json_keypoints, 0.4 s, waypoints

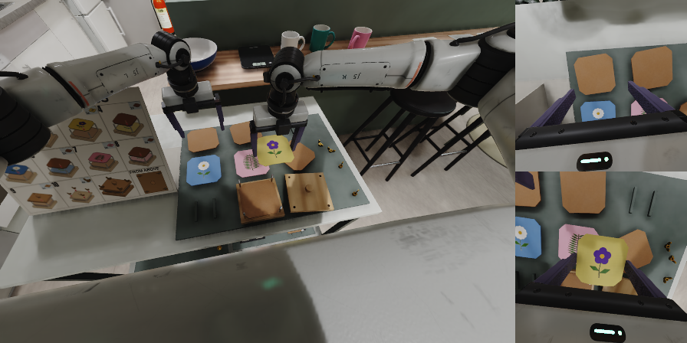R 483 -131 100, 9 0 -100, 0 -100 0, 115. L 617 97 99, 13 1 -99, 9 -100 0, 128. Base. Head -10 57. Camera 138 -13 529, 53 -10 -84, -18 -98 0
{"right": {"points": [472.6, -130.1, 219.0, 483.4, -62.9, 99.3, 483.5, -198.2, 99.8]}, "left": {"points": [601.6, 95.4, 218.0, 623.2, 23.2, 98.9, 610.3, 170.7, 99.1]}, "base": [0.0, 0.0, 0.000], "head": [-0.183, 1.002]}

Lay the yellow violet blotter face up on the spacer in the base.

{"right": {"points": [388.5, -81.5, 218.2, 397.3, -13.9, 98.6, 399.1, -148.9, 98.6]}, "left": {"points": [631.7, 113.6, 188.0, 656.3, 41.8, 69.2, 642.5, 189.1, 69.4]}, "base": [-0.1, 0.0, 0.001], "head": [-0.181, 1.000]}
